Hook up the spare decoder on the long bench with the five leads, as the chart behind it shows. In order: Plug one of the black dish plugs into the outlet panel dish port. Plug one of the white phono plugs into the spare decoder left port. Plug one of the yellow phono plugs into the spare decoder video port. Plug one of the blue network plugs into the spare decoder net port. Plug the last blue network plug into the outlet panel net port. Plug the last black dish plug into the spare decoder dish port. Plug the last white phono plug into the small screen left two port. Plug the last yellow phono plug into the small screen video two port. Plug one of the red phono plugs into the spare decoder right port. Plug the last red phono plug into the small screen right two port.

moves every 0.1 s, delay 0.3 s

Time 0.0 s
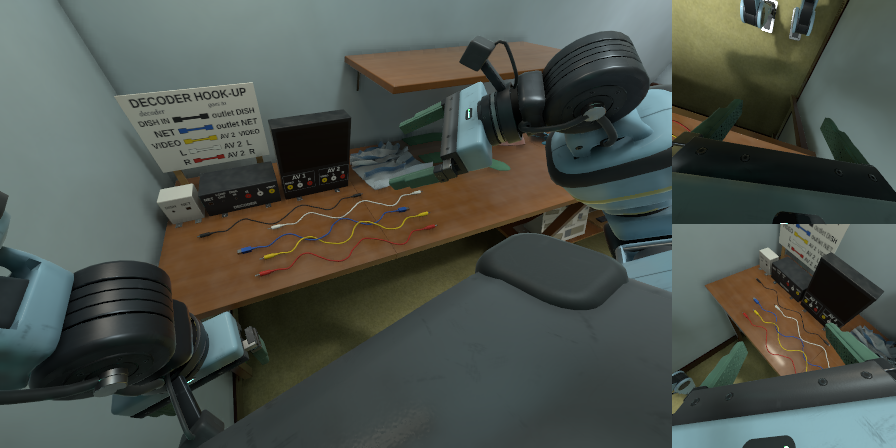C548 R527556337432560541525466591110e621573300 L459603263500600499412500453110e423484237 E471547

hold
B500499500
B501497499
B503493498
B504489497
B505485496
B506482495
B508480494
B509477493
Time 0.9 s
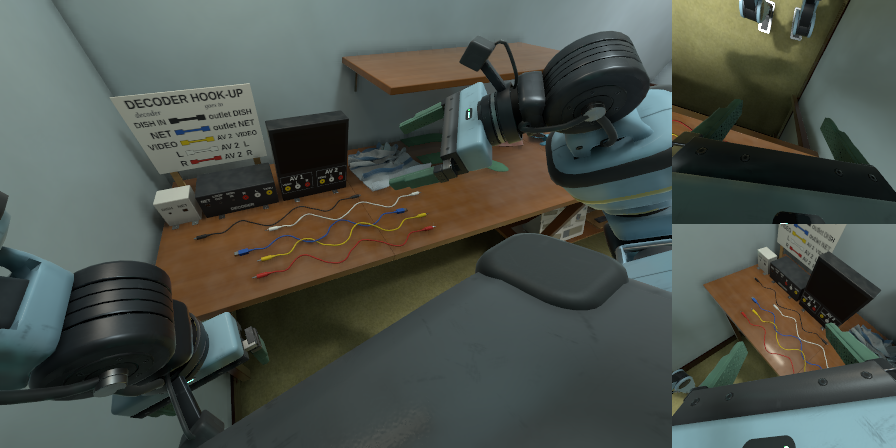C548 R527555337432560541525466591110e621573301 L459603263501600499412500453110e424485237 E471547

B510474492
B510471492
B511469491
B512467491
B513465490
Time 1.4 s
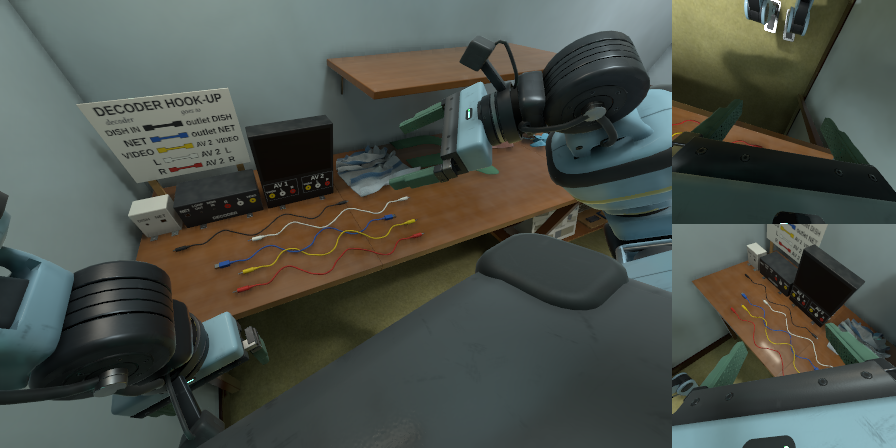C548 R527555337432560541525466591110e621573300 L459603263501600499412500453110e424485237 E471547

B513464490
B513463489
B514462489
B514461489
B514460489
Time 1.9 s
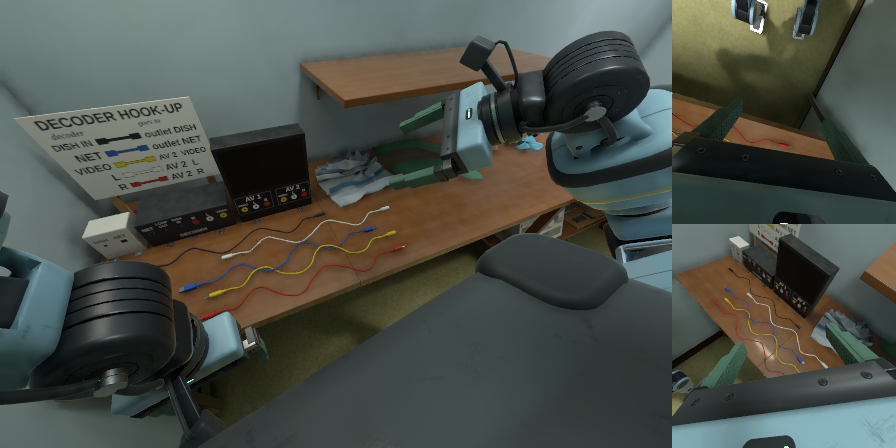C548 R527556337432560541525466591110e621573300 L459603263501600499412500453110e424484237 E471547

B514461489
B514462489
B514463489
B513464490
B512465490
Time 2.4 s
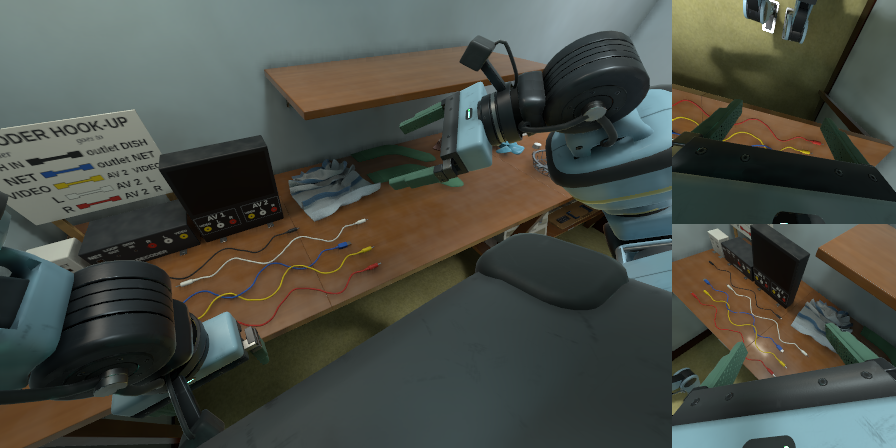C548 R527556337432560541525466591110e621573300 L459603263500600499412500453110e423485237 E471547

B512466490
B512468491
B511471492
B509474493
B508477493
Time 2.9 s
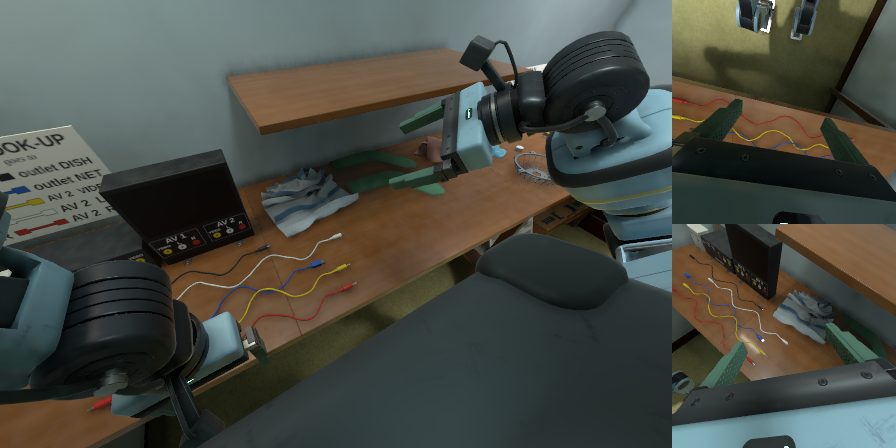C548 R527556337432560541525466591110e621573300 L459603263500600499412500453110e423485237 E471547

B508479494
B507482495
B505486496
B504489497
B503492498
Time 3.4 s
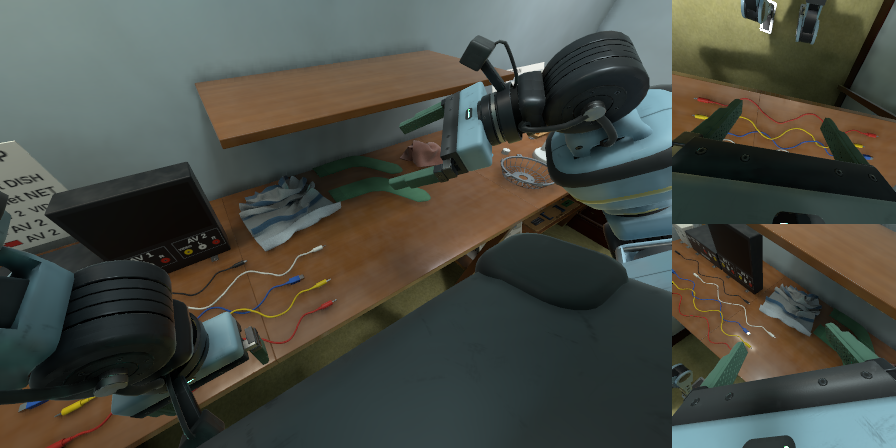C548 R527556337432560541525466591110e621573301 L459603263500600499412500453110e423485237 E471547

hold
hold
hold
hold
hold
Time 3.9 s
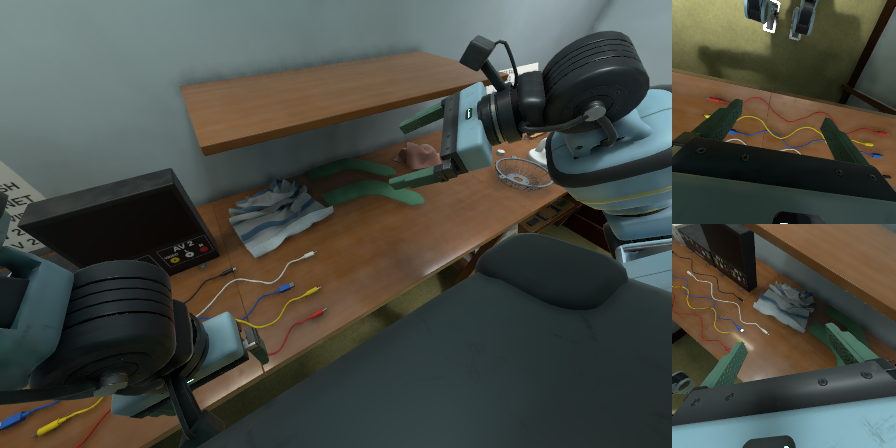C548 R527556337432560541525467591110e621573300 L459603263500600499412500453110e423484237 E471547

hold
E508500
E532500
E565500
E595500
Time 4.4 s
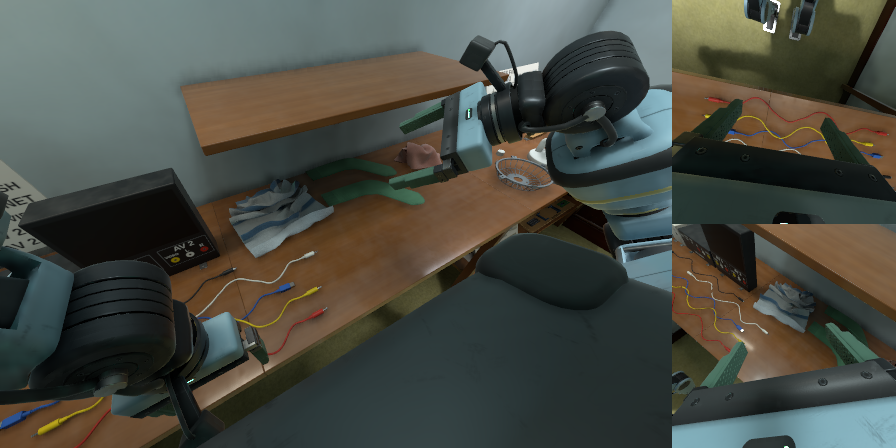C548 R527556337432560541525466591110e621573300 L459603263500600499412500453110e423485237 E471547

E612500
E609500
E588500
E554500
hold
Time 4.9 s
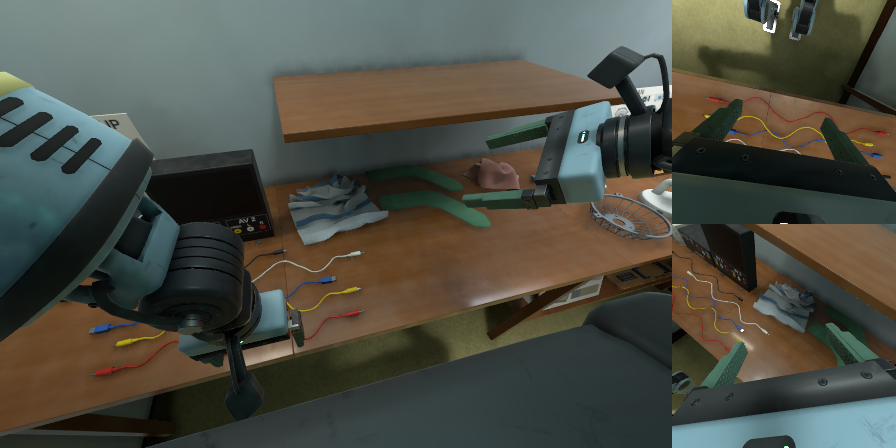C548 R562556321450560562555466577110e638573255 L473603274500600499401500485110e431484262 E491547

hold
hold
hold
hold
hold
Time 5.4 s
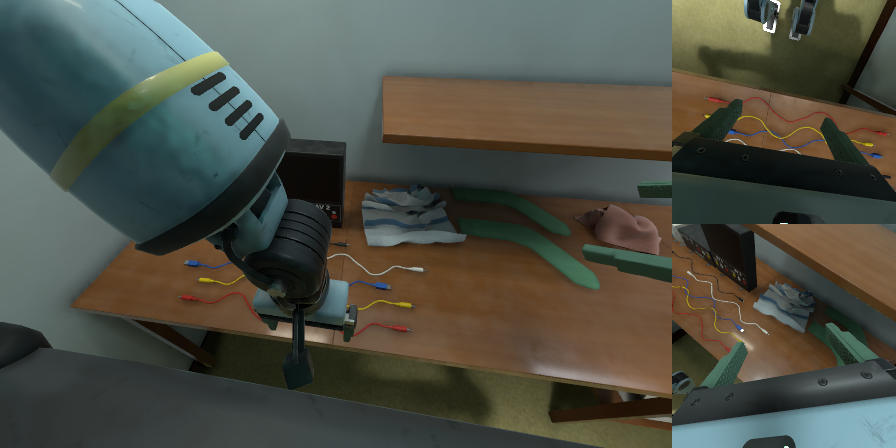C548 R588556298471560574575466556110e640573211 L489603280500600499401500516110e445484282 E509547

hold
L501500500
L502500501500498499500
L505499502499495498500e493505507
L507499504499493496500e488508511
L509499506499492495500e486510512
L510498507499489495500e484512514
L512497509499487494500e481515516
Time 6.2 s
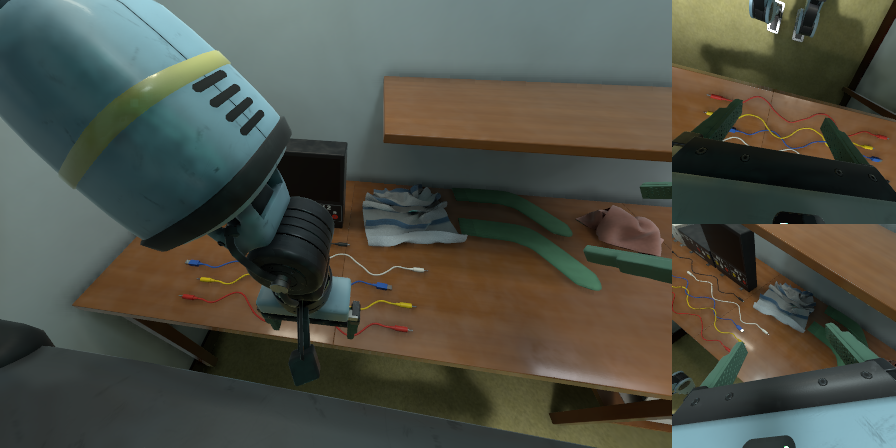C548 R588556298471560575576466556110e640573211 L491602281502600498401502511110e444485283 E509547

L513497513499484493500e479517517
L513497516498481492500e476521518
L511496519497479491500e473524517
L510497524497476491500e471527517
L507497528497473491500e470529515
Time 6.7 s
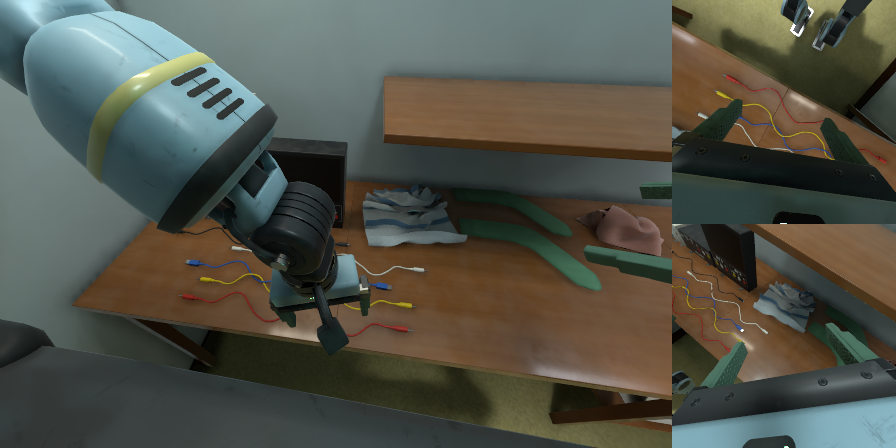C548 R588556298471560575576466556110e640573211 L497601286514599498402514487110e435493291 E509547

L504498532497471490500e468532513
L499499536496469490500e466533510
L494501540496466490500e465537508
L488503543496464491500e465538505
L481506545495462491500e466535501
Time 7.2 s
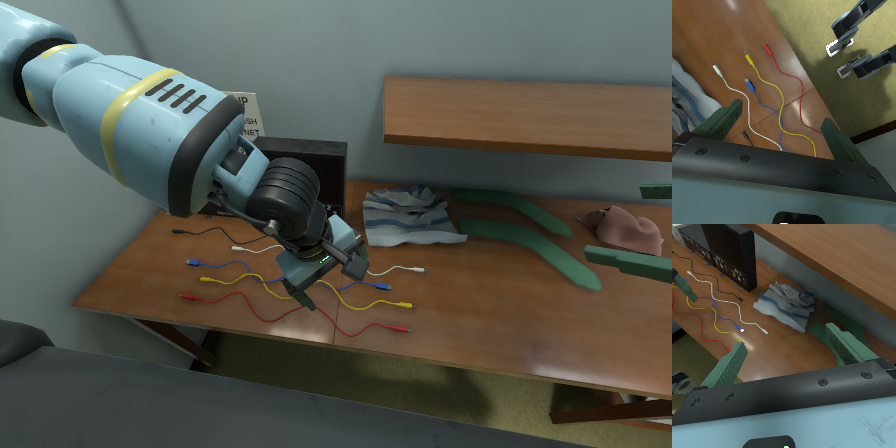C548 R588556298471560575576466556110e640573211 L501600301531595503424527441110e419508300 E509547

L473509546495461491500e467536496
L466511546496461492500e467536493
L460512544496461493500e468531489
L455516541496461493500e471529487
L450519537497462494500e472528485
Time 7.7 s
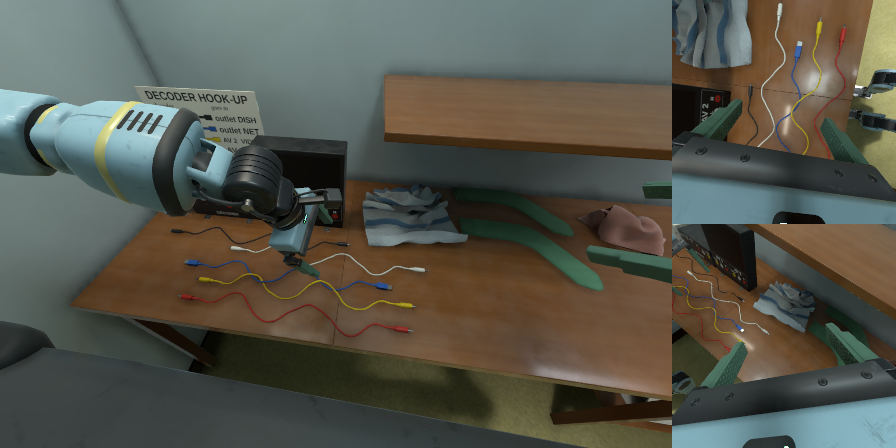C548 R588555297471560575576467556110e640572210 L491602324538590520485527405110e400527301 E509547

L447517532498464495500e475525484
L445516528498466496500e476521482
L445517522499468497500e480519483
L448515518500471498500e480515482
L452515513500474498500
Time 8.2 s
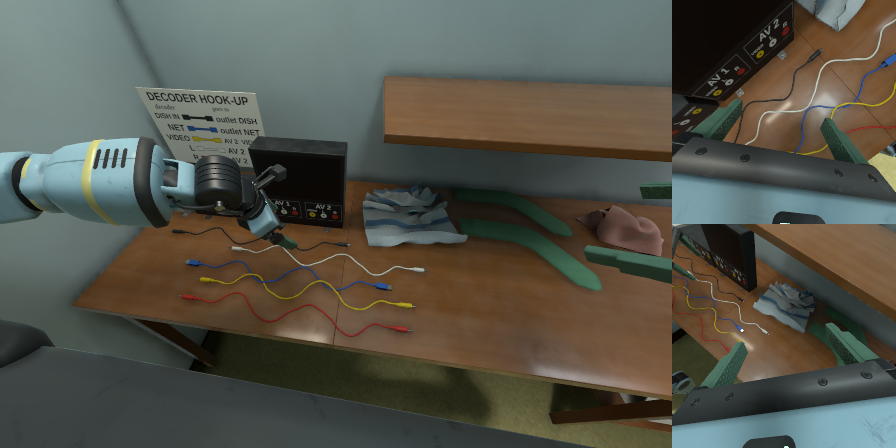C548 R588556297471560575576466556110e640573211 L465611346527588538554519418110e384543294 E509547

L456511510501477498500
L462509506501482499500
L470507504500486500500
L479505503500490500500
L488503502501494500500
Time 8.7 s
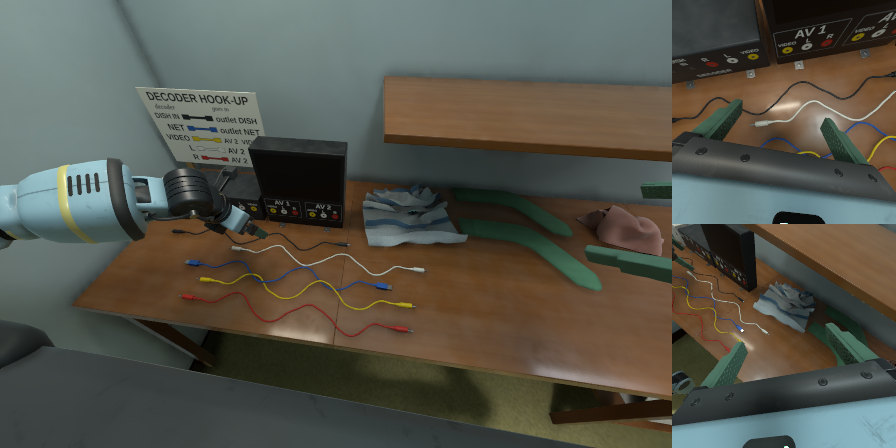C548 R588555297471560575576466556110e640573211 L439619354510588547588515454110e374551285 E509547

L495501501
L499500500
hold
hold
L500500500500499500500
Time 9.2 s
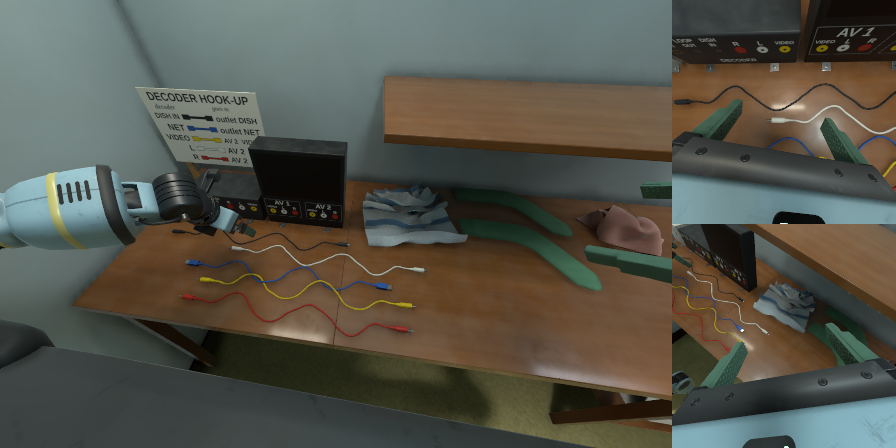C548 R588555297471560575576466556110e640573211 L431620355504587549593515466110e371552281 E509547

L497499504500497500500
L491498512501492501500e504505504
L483495521503485502500e507509507
L475493529505478502500e509508510
L469491533507472502500e512509512
L463489533509466502500e514512513
L458489530510461501500e516514514
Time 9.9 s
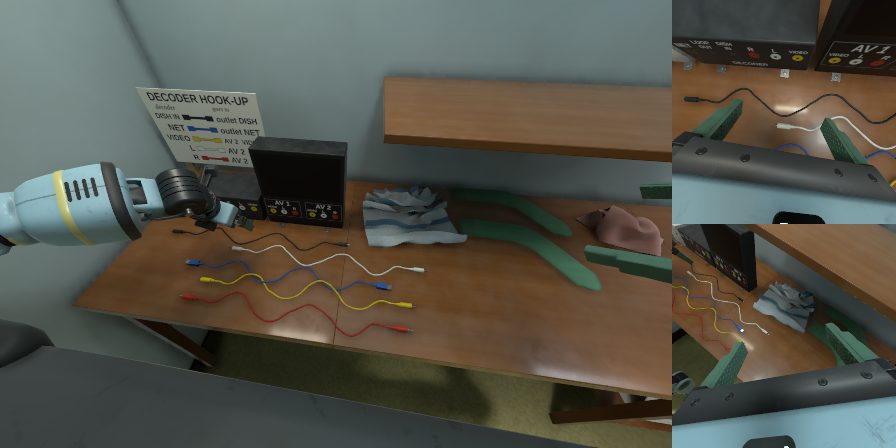C548 R588556298471560575576466556110e640573211 L427620360496586550596517478110e373554283 E509547

L455492524511458500500e517518513
L454493516512457500500e518519512
L455498506511456500500e518520510
L458503497511458501500e518520509
L464506490510461502500e516519507
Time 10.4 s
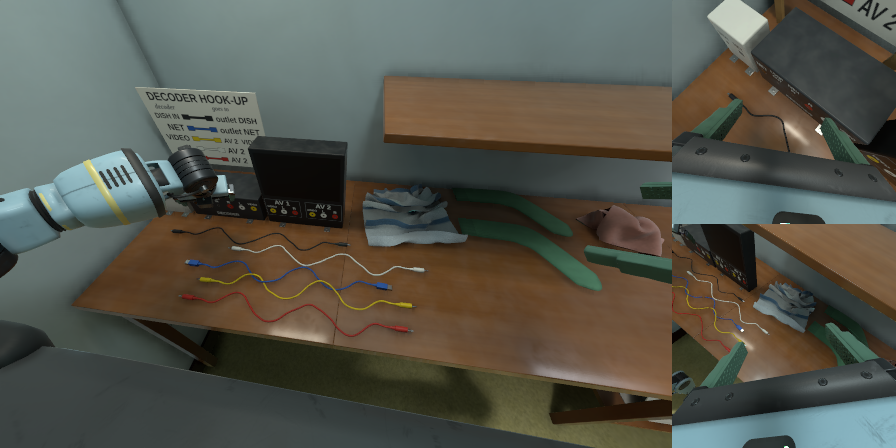C548 R588555297471560575576466556110e640573211 L406614377461578549588516544110e380561290 E509547

L470507485508466502500e513516505
L477508484506472503500e512514504
L484506487504479503500e510510503
L492505491502488502500e506507502
L497502496501495501500
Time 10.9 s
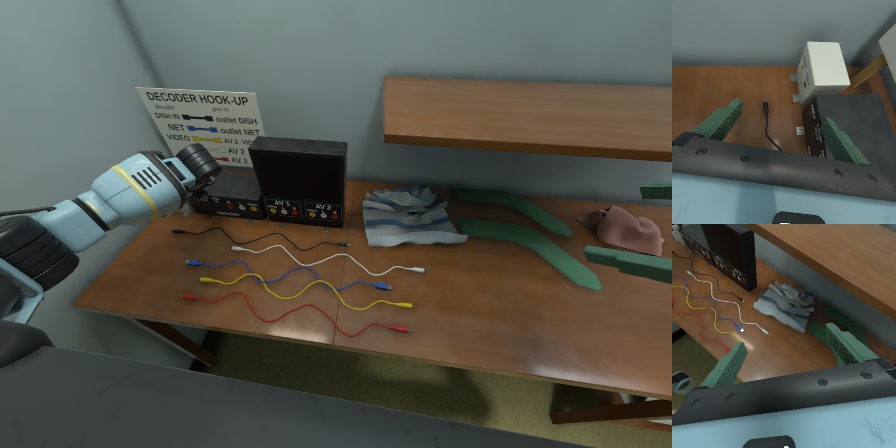C548 R588556297471560574576466556110e640573211 L385616375433571522534503594110e389571294 E509547

L499500499
hold
hold
L495506500500500500460
L490513501500499500460e499496500
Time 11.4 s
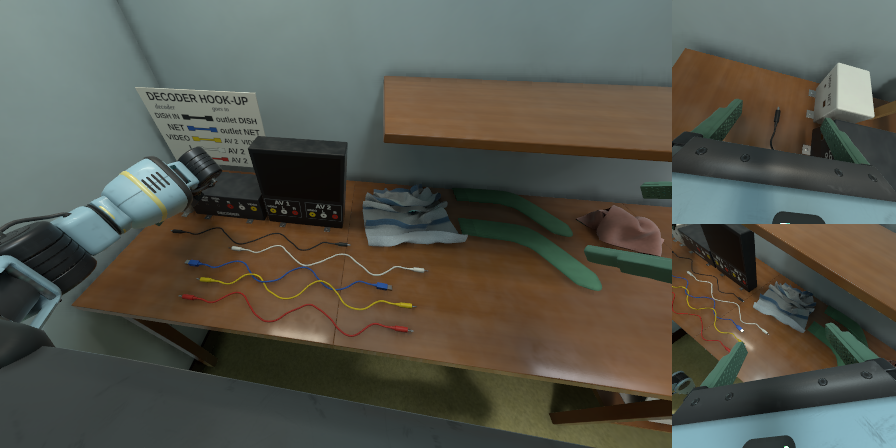C548 R588555297471560575576466556110e640573211 L380618371427568510513500599110e392574295 E509547

L485520501500499500460e499494502
L483524501500499499460e500495502
L486530500500499499460e504501502
L491530501500500500460e508507502
L496528500500501500472
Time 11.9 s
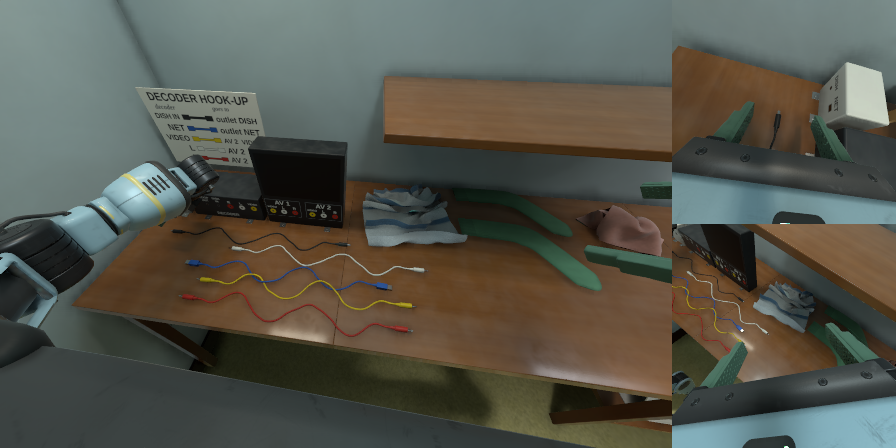C548 R588555297471560575576466556110e640573211 L375624372427568509512500599073e391573295 E509547

L499523500500500500500
L501517500
L501512500
L500506500
hold
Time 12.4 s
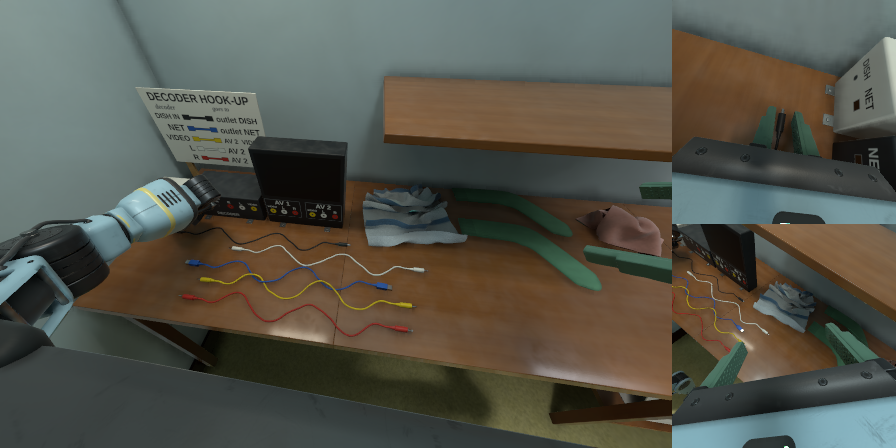C548 R588556298471560575576466556110e640573211 L372639372428568508511500599023e395576296 E509547

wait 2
L500501500
L500503500
L500505500
L500506500
L500506500
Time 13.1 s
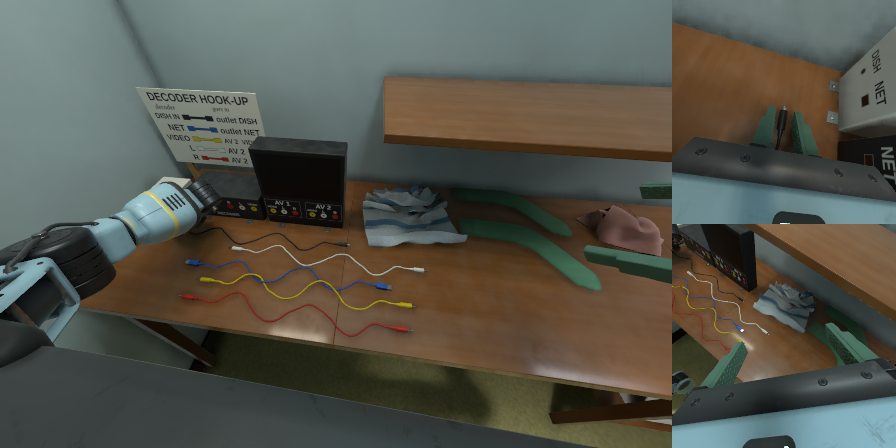C548 R588556298471560575576466556110e640573211 L372642372428568508511500599023e397578296 E509547

L500505500
L500500500
hold
hold
hold
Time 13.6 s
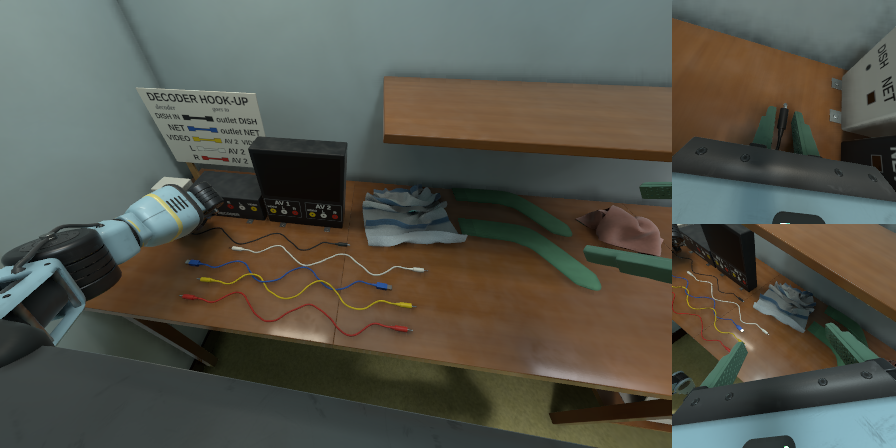C548 R588556298471560575576466556110e640573211 L372644372427568508511500599023e398579297 E509547

hold
hold
L500500500500500500477
hold
hold
hold
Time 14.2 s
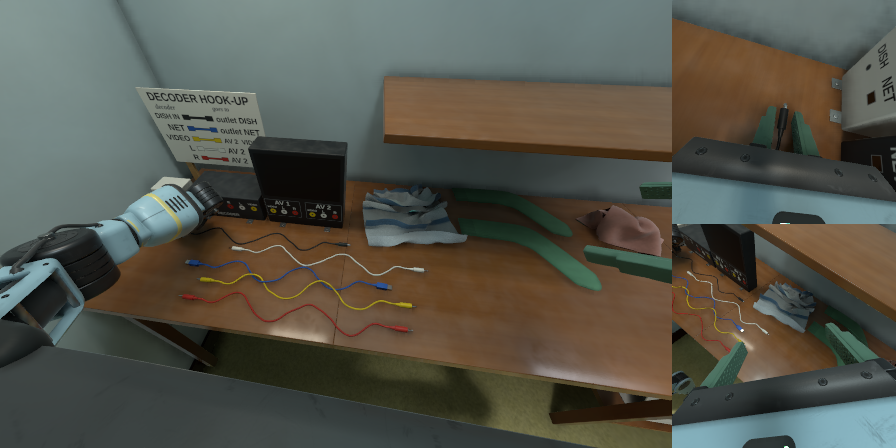C548 R588556298471560575576466556110e640573211 L372643372428568508511500599023e398579297 E509547

hold
L500497500
L500495500
hold
L500500500
L500503500
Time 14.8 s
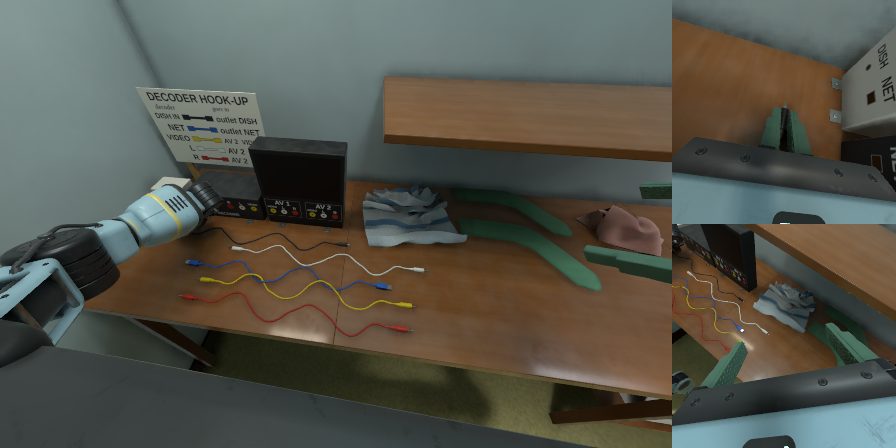C548 R588556298471560575576466556110e640573211 L372643372428568508511500599011e398579297 E509547

L500504500
hold
hold
L500500500500500500510
L500500500500500500508
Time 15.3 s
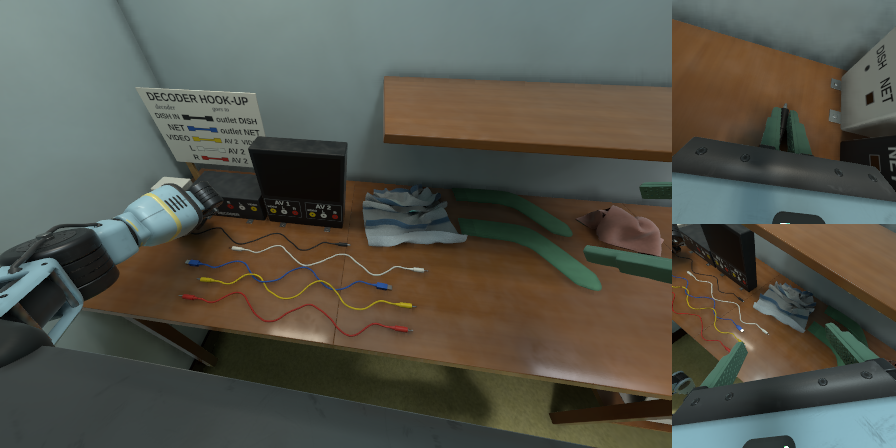C548 R588556298471560575576466556110e640573211 L372643372428568508511500599011e398579297 E509547

hold
hold
hold
L500501500
L500503500
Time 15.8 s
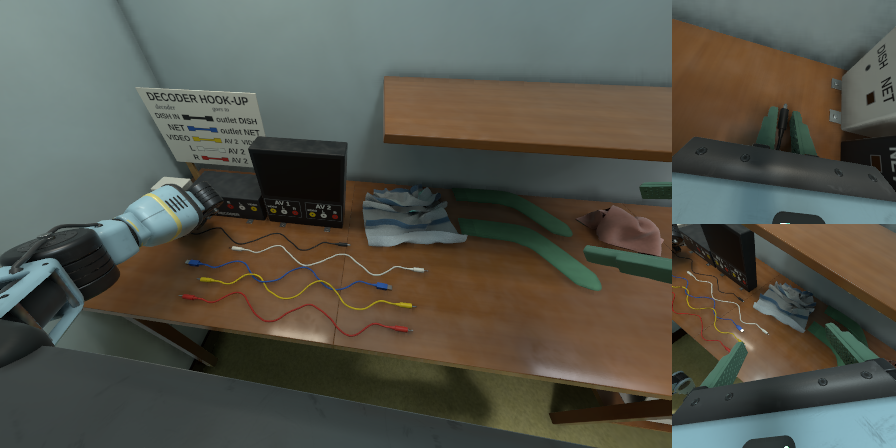C548 R588556298471560575576466556110e640573211 L372643372428568508511500599019e398579297 E509547

L500504500
L500500500
hold
hold
hold
hold
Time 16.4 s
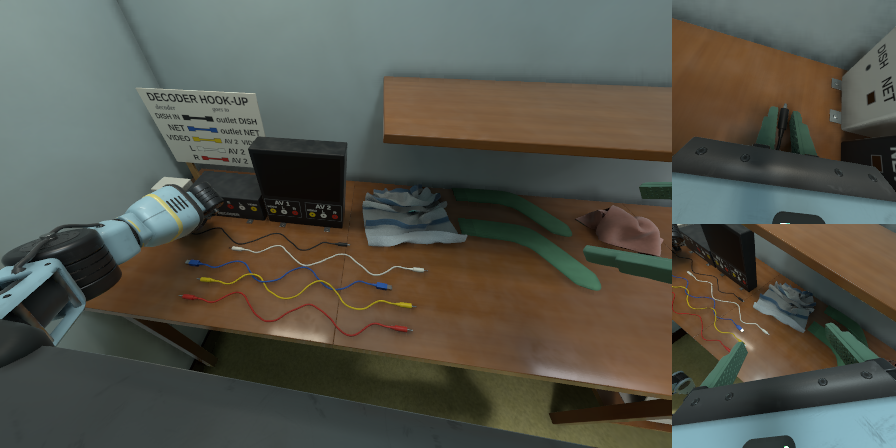C548 R588556298471560575576466556110e640573211 L372643372427568508511500599019e398579297 E509547

hold
L501494500500500500513
L502488500
L503487500
L503491499
hold
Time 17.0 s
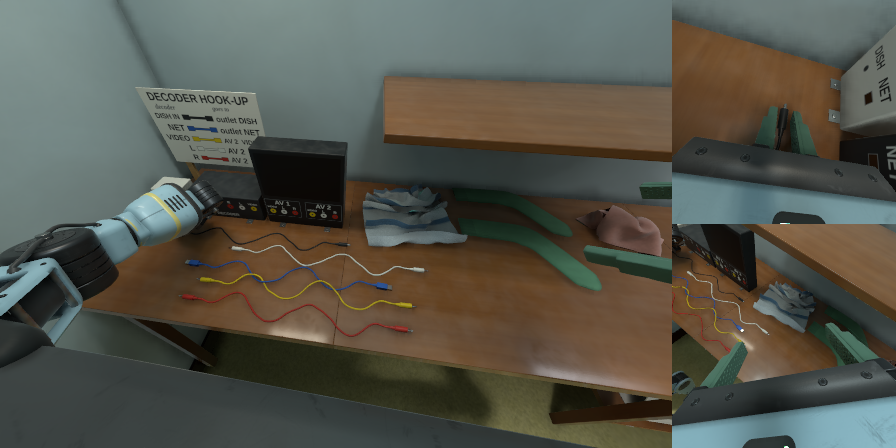C548 R588556298471560575576466556110e640573211 L372642372427568508511500599027e398579296 E509547

L501499500
hold
hold
L500500500500500500491
L499502500
L498505500
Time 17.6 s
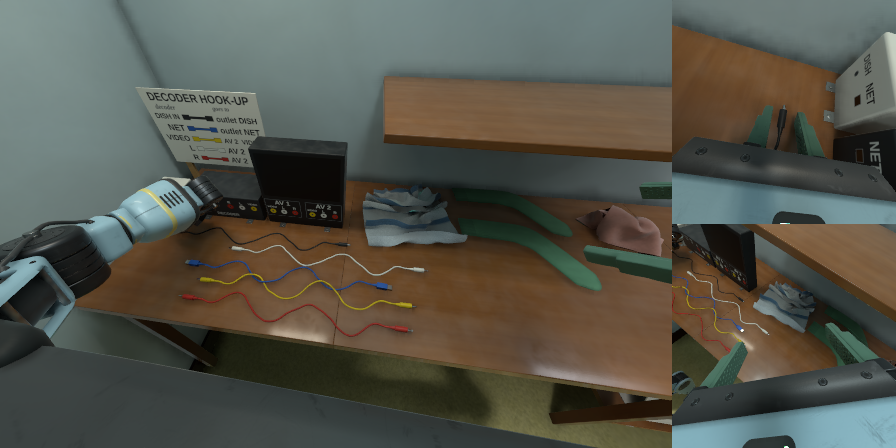C548 R588556298471560575576466556110e640573211 L373639372428568508511500599032e396577296 E509547

L498506500
L499506501
L500506501
L500506500
L499505499
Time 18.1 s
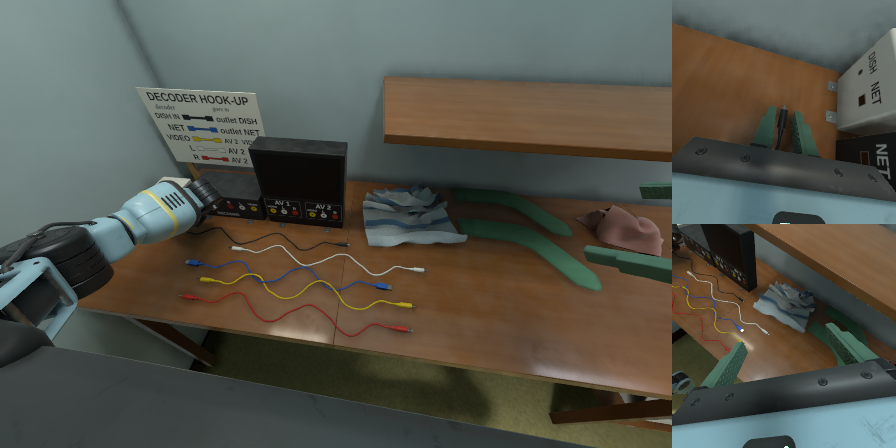C548 R588556298471560575576466556110e640573211 L373640372428568508511500599023e396578296 E509547

L500505500
L500506500
L500506500
L500500500
hold
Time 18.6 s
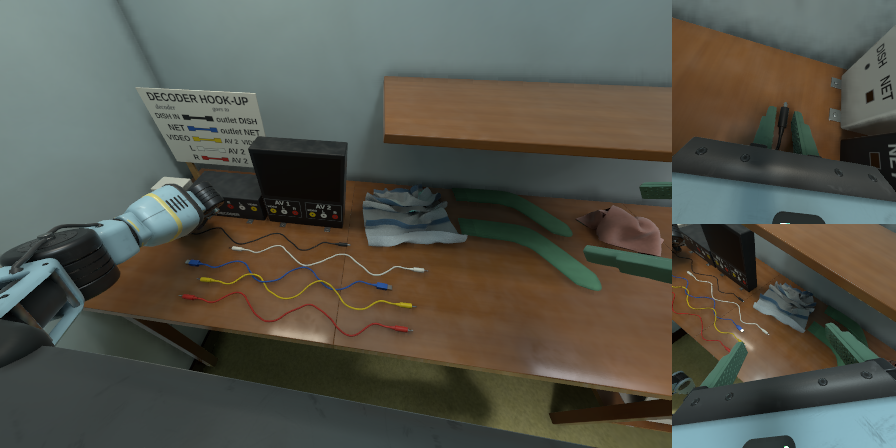C548 R588556298471560575576466556110e640573211 L373643372428568508511500599023e398579297 E509547

hold
hold
hold
hold
L500500500500500500477
hold
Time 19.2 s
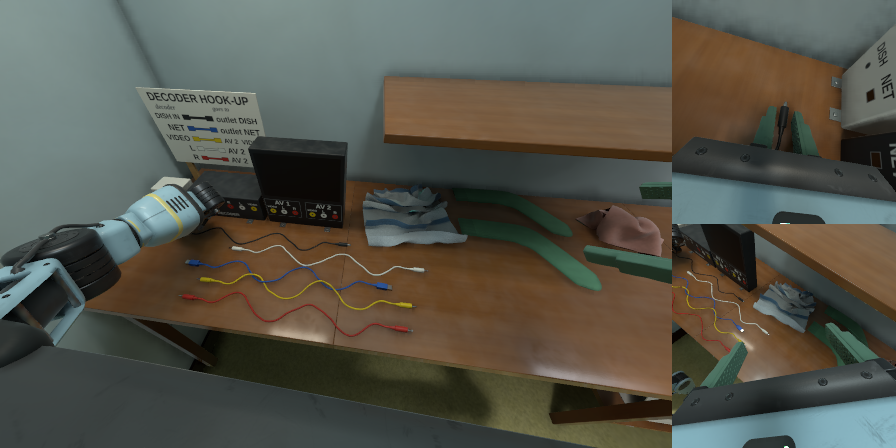C548 R588556298471560575576466556110e640573211 L373643372428568508511500599023e398579297 E509547

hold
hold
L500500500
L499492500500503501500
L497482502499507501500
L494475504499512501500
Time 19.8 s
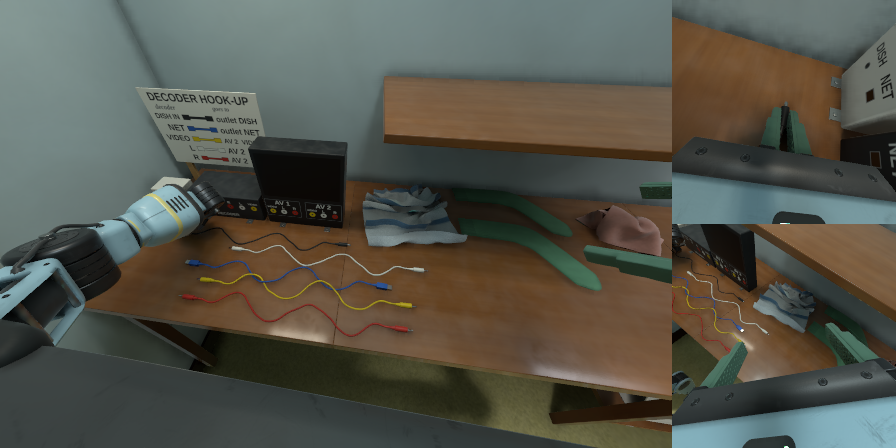C548 R588556298471560575576466556110e640573211 L373643372427568508511500599011e398579297 E509547

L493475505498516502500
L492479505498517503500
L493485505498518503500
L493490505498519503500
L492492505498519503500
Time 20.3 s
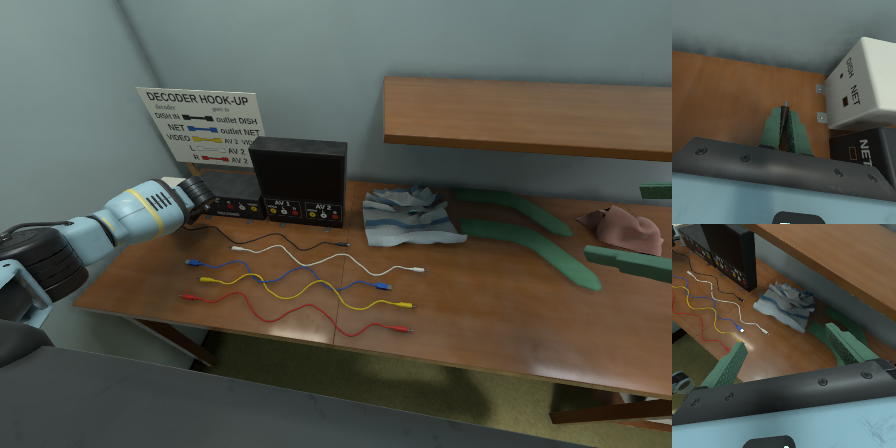C548 R588556298471560575576466556110e640573211 L371634373428567519528502596012e389574293 E509547

L492494504497518503500
L492495504497518503500
L492496504498519503500
L493498504498519502500
L493499504498519502500
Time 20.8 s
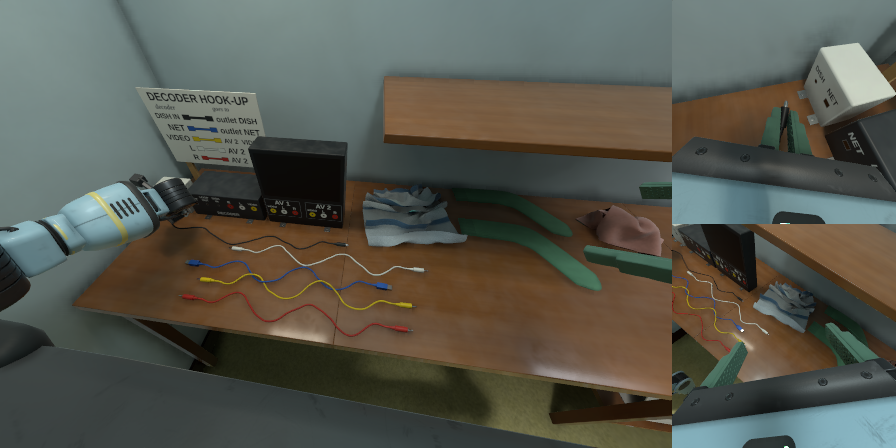C548 R588556298471560575576466556110e640573211 L367628376435564540558509581011e378569285 E509547

L493499504498518503500
L494499503498518503500
L494500503498519503500
L493500504498519503500
L494500504498519502500
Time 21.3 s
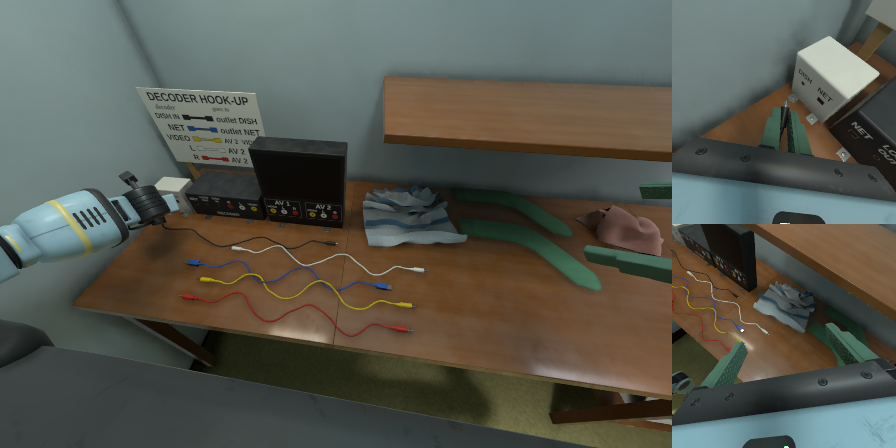C548 R588556298471560575576466556110e640573211 L363627378449563559582515555011e370566277 E509547

L495501504498519502500
L495501504498518503500
L496503505497518503500
L497504506497518503500e500493503
L499506507498517502500
